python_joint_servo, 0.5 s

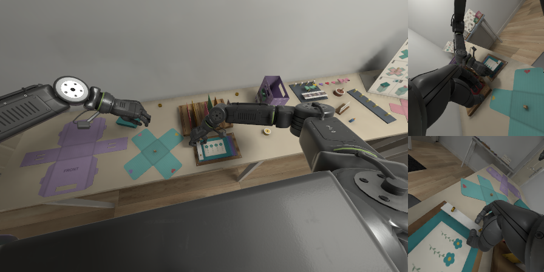R joints 58 38 -89 96 94 -48 -43, 409 -47 826, -13 1 -99, -3 100 1, 8, tips 15 25 91, 15 53 92, 5 37 53, -9 36 47, -18 35 43. L joints 85 61 -94 108 122 -53 -68, 452 150 1004, 10 -14 -99, 16 98 -12, 11, tips 12 -27 104, 20 -52 105, 5 -51 105, -8 -34 55, -18 -33 50. Torso joints 767. Base. Head -12 60. Camera 119 -13 1420, 49 -10 -87, -20 -98 0
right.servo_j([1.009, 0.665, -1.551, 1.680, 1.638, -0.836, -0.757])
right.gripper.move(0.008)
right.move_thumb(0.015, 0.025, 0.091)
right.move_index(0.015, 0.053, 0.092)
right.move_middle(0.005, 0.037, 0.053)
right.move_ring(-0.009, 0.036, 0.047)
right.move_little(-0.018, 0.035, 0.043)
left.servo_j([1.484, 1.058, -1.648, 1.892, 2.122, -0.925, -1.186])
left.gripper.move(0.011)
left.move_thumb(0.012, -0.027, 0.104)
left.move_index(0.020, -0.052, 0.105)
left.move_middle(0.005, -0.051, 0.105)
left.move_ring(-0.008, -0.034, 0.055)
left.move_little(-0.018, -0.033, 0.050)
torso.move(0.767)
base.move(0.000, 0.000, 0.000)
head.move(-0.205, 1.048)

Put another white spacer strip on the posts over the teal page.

right.servo_j([1.010, 0.666, -1.551, 1.682, 1.638, -0.837, -0.757])
right.gripper.move(0.013)
right.move_thumb(0.015, 0.020, 0.091)
right.move_index(0.015, 0.057, 0.092)
right.move_middle(0.005, 0.038, 0.052)
right.move_ring(-0.009, 0.035, 0.048)
left.gripper.move(0.012)
left.move_ring(-0.008, -0.033, 0.055)
left.move_little(-0.017, -0.033, 0.049)
head.move(-0.206, 1.047)
